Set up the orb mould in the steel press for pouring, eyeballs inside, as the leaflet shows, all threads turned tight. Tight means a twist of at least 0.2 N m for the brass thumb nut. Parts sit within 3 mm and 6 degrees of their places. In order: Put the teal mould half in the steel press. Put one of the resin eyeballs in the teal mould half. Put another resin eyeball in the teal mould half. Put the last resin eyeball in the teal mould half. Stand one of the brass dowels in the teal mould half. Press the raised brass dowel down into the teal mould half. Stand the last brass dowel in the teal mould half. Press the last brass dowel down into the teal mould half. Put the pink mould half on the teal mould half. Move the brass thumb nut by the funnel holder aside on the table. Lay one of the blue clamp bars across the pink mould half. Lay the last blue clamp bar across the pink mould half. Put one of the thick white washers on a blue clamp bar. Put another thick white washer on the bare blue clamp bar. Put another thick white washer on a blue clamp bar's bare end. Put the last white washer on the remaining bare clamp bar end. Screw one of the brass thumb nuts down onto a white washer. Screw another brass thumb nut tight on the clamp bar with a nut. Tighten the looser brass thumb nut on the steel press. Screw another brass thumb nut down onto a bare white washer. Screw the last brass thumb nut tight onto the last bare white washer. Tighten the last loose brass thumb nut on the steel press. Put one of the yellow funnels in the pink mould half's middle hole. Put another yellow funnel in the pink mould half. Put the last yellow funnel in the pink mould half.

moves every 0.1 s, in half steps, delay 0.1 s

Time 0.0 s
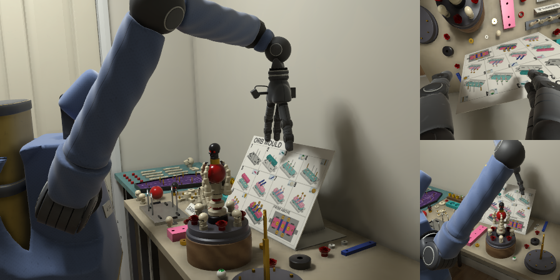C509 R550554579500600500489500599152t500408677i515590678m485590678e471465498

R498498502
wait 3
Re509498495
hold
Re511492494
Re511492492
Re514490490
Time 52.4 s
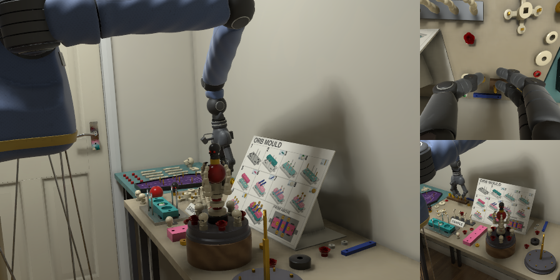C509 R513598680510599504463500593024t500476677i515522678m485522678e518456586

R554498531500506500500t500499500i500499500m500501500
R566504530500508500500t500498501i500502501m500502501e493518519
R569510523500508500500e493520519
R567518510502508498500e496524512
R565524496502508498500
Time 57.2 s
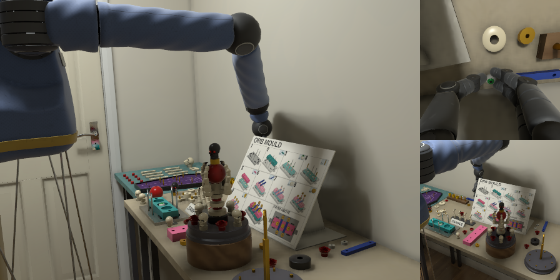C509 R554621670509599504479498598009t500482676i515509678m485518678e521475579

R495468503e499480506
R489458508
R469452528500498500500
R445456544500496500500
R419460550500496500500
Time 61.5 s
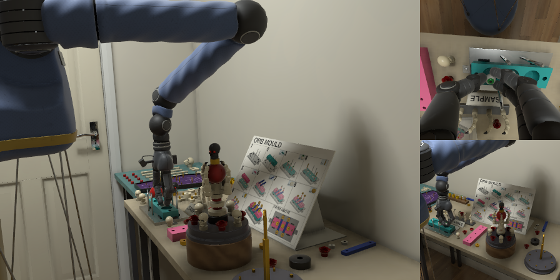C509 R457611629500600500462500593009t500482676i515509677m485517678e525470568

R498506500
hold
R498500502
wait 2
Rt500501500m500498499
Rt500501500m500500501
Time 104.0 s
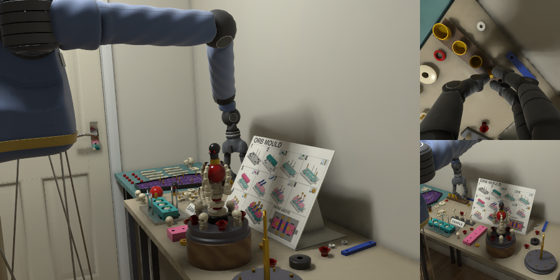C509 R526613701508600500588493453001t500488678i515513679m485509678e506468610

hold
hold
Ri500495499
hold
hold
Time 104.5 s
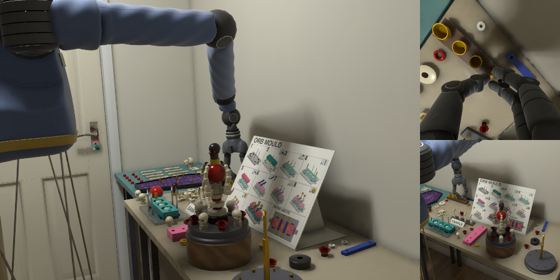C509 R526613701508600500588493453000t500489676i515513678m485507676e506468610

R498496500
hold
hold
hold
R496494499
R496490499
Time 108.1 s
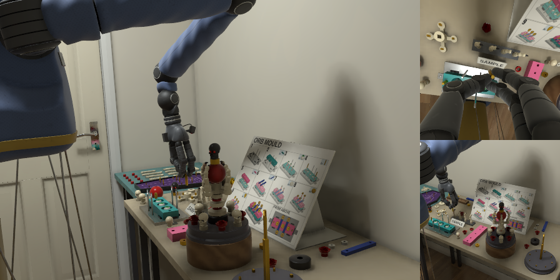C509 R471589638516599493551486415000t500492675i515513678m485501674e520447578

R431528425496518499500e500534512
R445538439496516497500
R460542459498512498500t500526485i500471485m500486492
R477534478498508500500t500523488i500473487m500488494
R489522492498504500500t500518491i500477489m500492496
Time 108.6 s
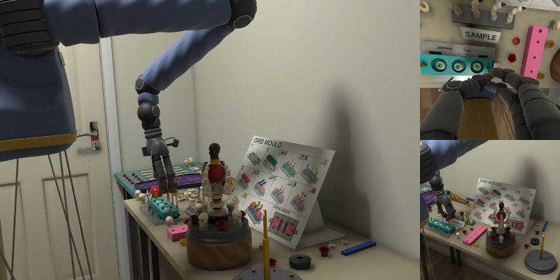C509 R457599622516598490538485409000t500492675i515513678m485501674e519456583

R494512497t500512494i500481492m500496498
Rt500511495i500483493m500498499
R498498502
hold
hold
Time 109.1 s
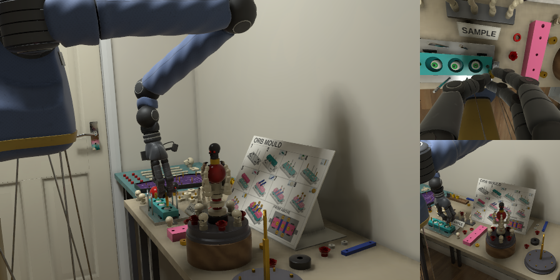C509 R457601621516598489537484409000t500491676i515513678m485502675e519459584

R498498502500502500500
hold
R498498500500500500500
hold
hold
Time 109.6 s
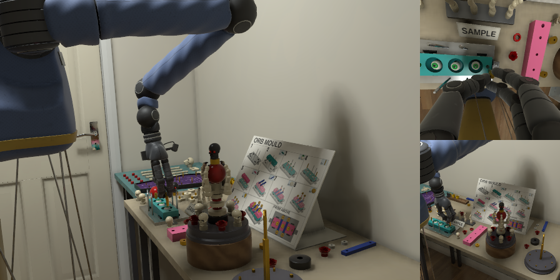C509 R457601621516598489537484408000t500491676i515513678m485502675e519459583

R501500504500500502500
R505504507501500504500
R507510505501500506500
R508516503501500506500
R504514503501500504500
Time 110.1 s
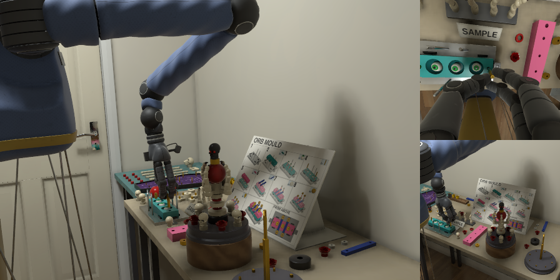C509 R459604622512599490537486408000t500491676i515513678m485502675e521462578

R500510502
R498506502500500502500
hold
R498502502
R496504499
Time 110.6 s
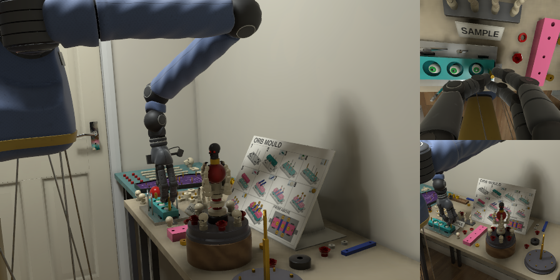C509 R459606622510599490538487408000t500491676i515513678m485502675e522463577

R496504499
R498502502
Rt500514493i500480490m500494497
Rt500518491i500477489m500491496
Rt500521489i500475487m500489494
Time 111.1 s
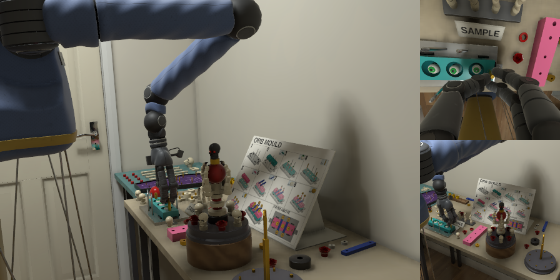C509 R459607622510599490538487408000t500491676i515512678m485501674e522464577

Rt500524487i500473486m500487493
Rt500527484i500470484m500485491
Rt500528483i500469483m500484491
hold
Rt500527484
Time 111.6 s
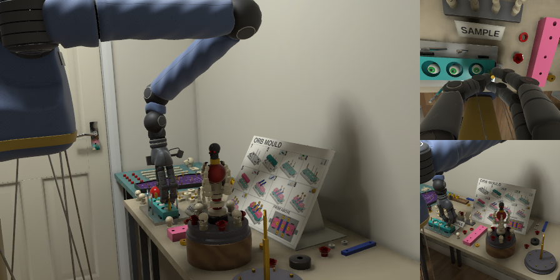C509 R459607622510599490538487408000t500492675i515512678m485500674e522464577

hold
R498500500
R498502502
R498504502t500524487i500471485m500487493
R498506502t500527484i500468483m500485491
R498506500
R498506500
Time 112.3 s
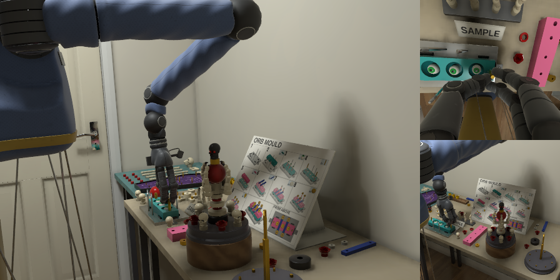C509 R459607622510599490538487408000t500492675i515512678m485500674e522465577

hold
hold
R498500502
hold
hold
R498498500
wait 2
Rt500524487i500470484m500487493
Rt500523487i500471484m500488493
Rt500516492i500479490m500492496
R498500502t500506498i500493498m500497499
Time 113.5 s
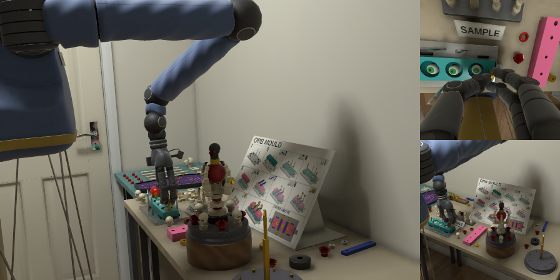C509 R459607622510599490538487408000t500492675i515512678m485500674e522465577

Rt500499500i500501500m500501500
Rt500498500i500502500m500502500
Rt500497499i500503499m500503499
Rt500496500i500503500m500504500
Rt500490501i500509500m500514503
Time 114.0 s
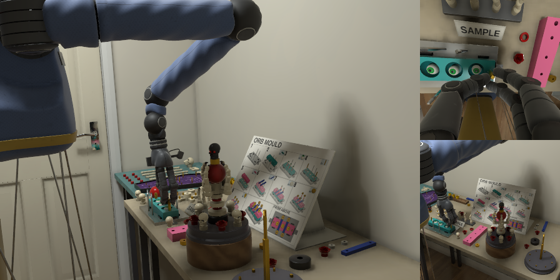C509 R459608622510599490538487408000t500489675i515516678m485502673e522465577

Rt500491501i500509500m500515504
Rt500492500i500505500m500513503
Rt500496500i500499500m500508502
R498496502
R498492502m500503501
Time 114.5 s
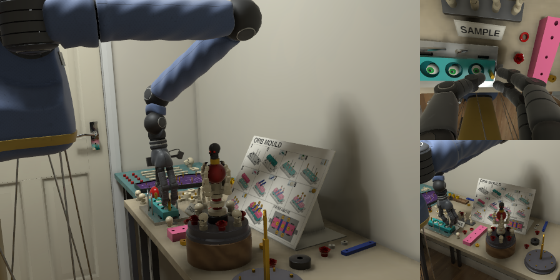C509 R459608622510599490538487408019t500478676i515522678m485519678e522465577

R498484500
R498474500502500500500
R498464498504500503500
R497462491507500507500
R498466488510500512500e521478418
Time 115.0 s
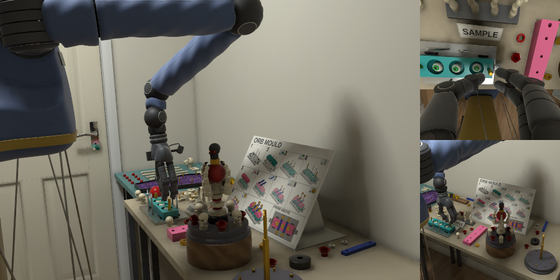C509 R459602622509599492538489408020t500478676i515521678m485520678e523461574

R498480484510500512500
R500494486509502509500
R499504492505502507500
R498508498503500505500
hold
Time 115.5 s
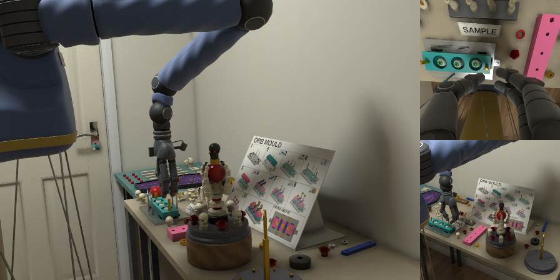C509 R459599619501600499538499407020t500478676i515521678m485520678e527460558

hold
hold
hold
hold
hold
hold
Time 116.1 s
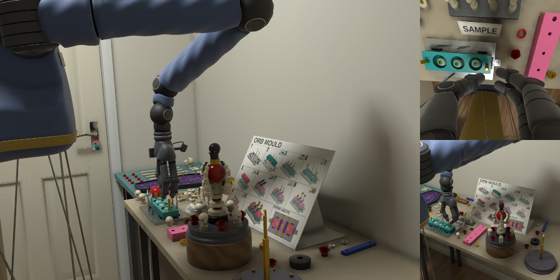C509 R459600619500600500538500407020t500478676i515521678m485520678e527461556

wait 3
R495498503
hold
R498500502
hold
R500498500
R506498499
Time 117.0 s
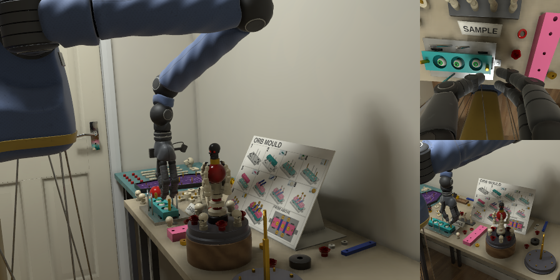C509 R459600619500600500538500407020t500478676i515521678m485520678e527461556

R512500498
R512504498
R510508500
R504510501
R500508502
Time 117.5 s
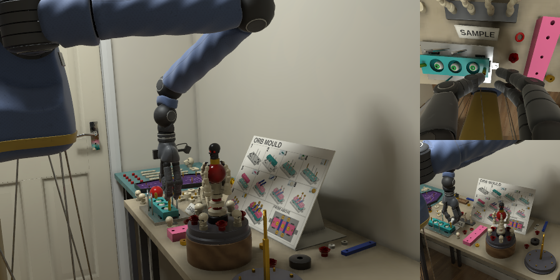C509 R462602618500600500538500407020t500478676i515521678m485520678e528462553

R498506502
R498504502
R496506501
R496506501
R496508499t500499501
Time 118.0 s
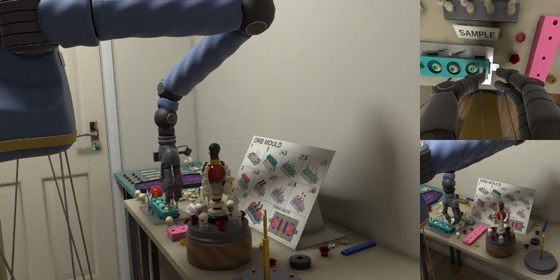C509 R462603618500600500538500407019t500479676i515521678m485520678e528464553

R498512500
R498516500
R498516500t500496502
R496516499
R496518499t500495502
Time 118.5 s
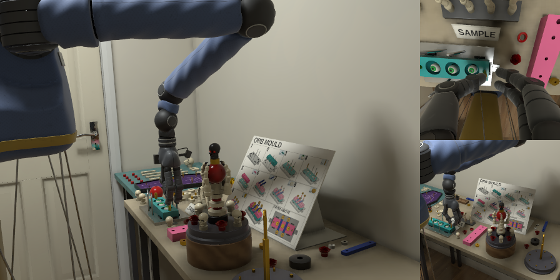C509 R462605618500600500538500407017t500481675i515521678m485520678e528465553

R496518499t500494503
R498518500t500494503
R498518500t500494503
R498518498
R498518498
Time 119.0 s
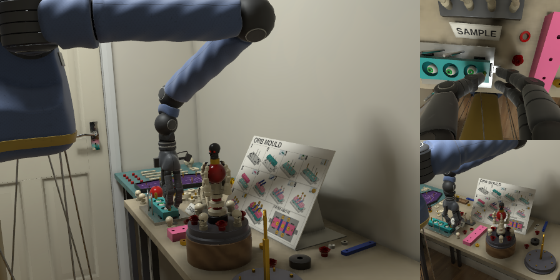C509 R462609619500600501538501407020t500478677i515521678m485520678e528468553

R498520498
hold
Rt500501500
Rt500503499
Rt500505499
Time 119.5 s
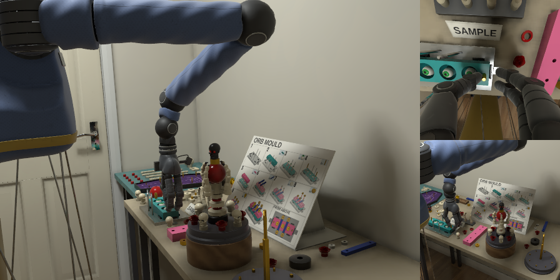C509 R462611619500600500538500407026t500472679i515521678m485520678e528470553

Rt500506498
Rt500507498
Rt500508497
R498486498t500508497
R498472498t500509497e503472496
R498456498t500509497
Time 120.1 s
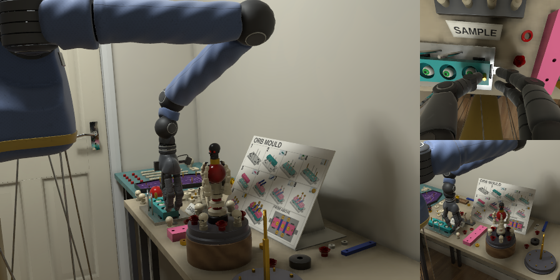C509 R462611619500600500538500407024t500474678i515521678m485520678e528470554

R496448497t500508497
R498452500t500501500
R498462502t500497501
R497480504t500496502
hold
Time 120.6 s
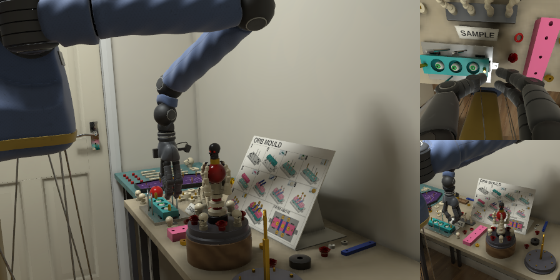C509 R462599618500600500538500407017t500481676i515521678m485520678e528460553

Rt500498501
Rt500499500
hold
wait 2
R498504498
R499512496
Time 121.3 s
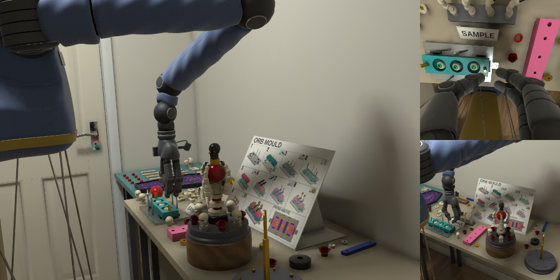C509 R462599618500600500538500407020t500478677i515521678m485520678e528460553

R501522496
R500530498
R498526500
R496518499
R498510502
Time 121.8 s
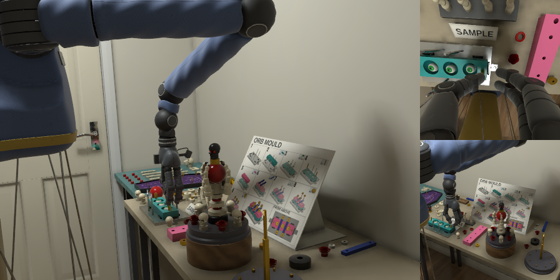C509 R463605617500600500538500407020t500478677i515521678m485520678e528465552

R498508502
R498506500
R498506500
R498504502
R495506503
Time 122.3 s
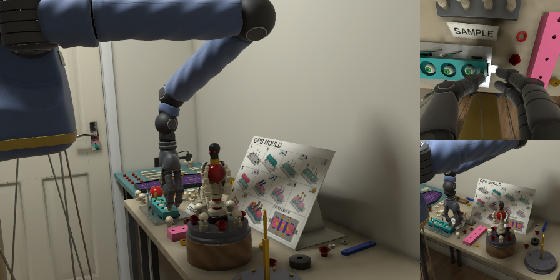C509 R463608617500600500538500407019t500479676i515521678m485520678e528467552

R495512503
R498518502t500498501e500512502
Rt500496502
hold
Rt500494504
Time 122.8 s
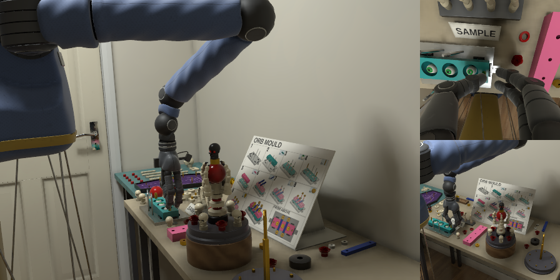C509 R462608618500600501538501408016t500482674i515521678m485520678e528468552

Rt500493504
Rt500492504
Rt500492505
Rt500491505
R498508498t500491505
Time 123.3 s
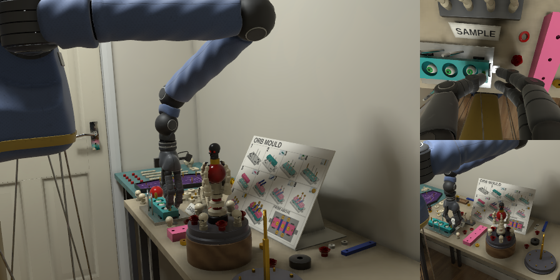C509 R463608618500600501538502408017t500481675i515521678m485520678e528468551

R496500497t500490505
R496488499
R493476505496496497500
R486472522496490497500t500498500
R480480539496484497500t500504497
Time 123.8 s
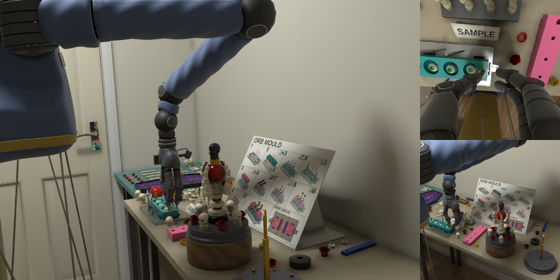C509 R462604619500600500541500409026t500472680i515521678m485520678e527464555

R474494553496478499500t500506497
R471504558496476499500e481502580
R471510556496476497500t500503499e480506578
R471512556498476498500e478508574
R474516551498478498500
